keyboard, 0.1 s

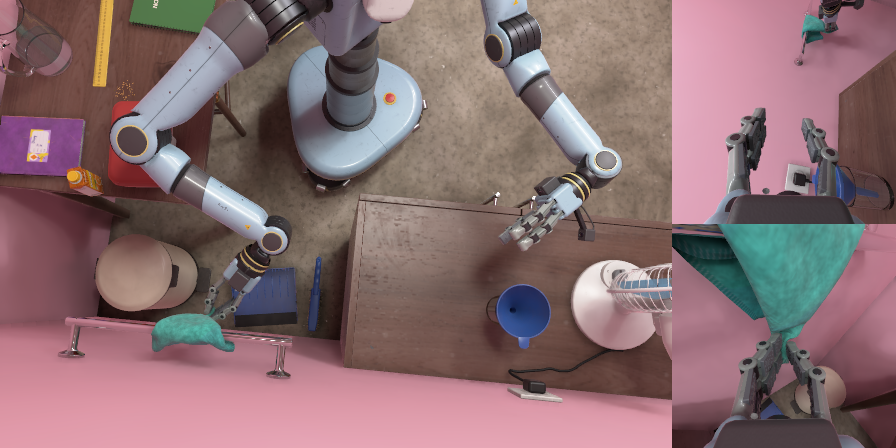R -266 1141 -31, -62 38 -69, -78 -21 59, 4. L 337 987 111, -79 -3 -62, -15 98 14, 48. Camera 2055, 0 99 14, 100 0 0

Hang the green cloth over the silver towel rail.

R> r2 s1 x4
